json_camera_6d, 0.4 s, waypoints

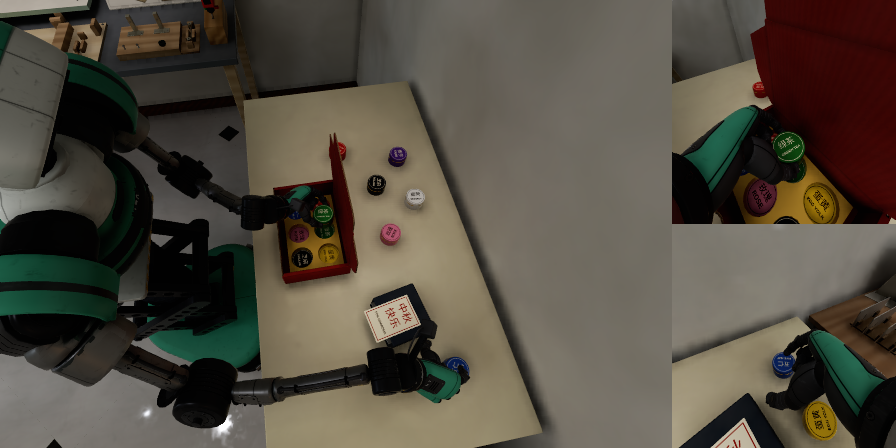R 237 291 698, 34 -3 94, 78 56 -26, 45, tips 15 6 124, 15 88 126, 7 43 74, -10 40 66, -21 39 59. L -39 -28 862, 55 46 69, -20 88 -43, 33, tips 15 -14 124, 15 -79 125, 6 -45 62, -10 -42 56, -22 -41 51. Base. Camera 854, 1 -44 -90
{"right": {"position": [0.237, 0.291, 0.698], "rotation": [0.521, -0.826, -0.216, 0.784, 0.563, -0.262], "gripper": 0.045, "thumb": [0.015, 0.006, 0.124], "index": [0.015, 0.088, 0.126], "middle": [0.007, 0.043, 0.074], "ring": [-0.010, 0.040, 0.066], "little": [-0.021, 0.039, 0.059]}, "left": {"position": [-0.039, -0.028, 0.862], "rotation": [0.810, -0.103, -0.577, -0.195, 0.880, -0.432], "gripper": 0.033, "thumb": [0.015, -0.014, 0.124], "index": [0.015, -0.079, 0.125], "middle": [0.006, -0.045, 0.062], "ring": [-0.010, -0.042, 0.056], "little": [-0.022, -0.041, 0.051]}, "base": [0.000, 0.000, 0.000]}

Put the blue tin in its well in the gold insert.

{"right": {"position": [0.277, 0.319, 0.716], "rotation": [0.540, -0.806, -0.241, 0.755, 0.591, -0.286], "gripper": 0.045, "thumb": [0.015, 0.006, 0.124], "index": [0.015, 0.088, 0.126], "middle": [0.007, 0.043, 0.073], "ring": [-0.010, 0.040, 0.066], "little": [-0.022, 0.039, 0.059]}, "left": {"position": [-0.039, -0.029, 0.861], "rotation": [0.810, -0.105, -0.578, -0.196, 0.879, -0.435], "gripper": 0.017, "thumb": [0.016, -0.029, 0.122], "index": [0.016, -0.064, 0.123], "middle": [0.006, -0.045, 0.062], "ring": [-0.011, -0.042, 0.056], "little": [-0.021, -0.041, 0.051]}, "base": [0.000, 0.000, 0.000]}
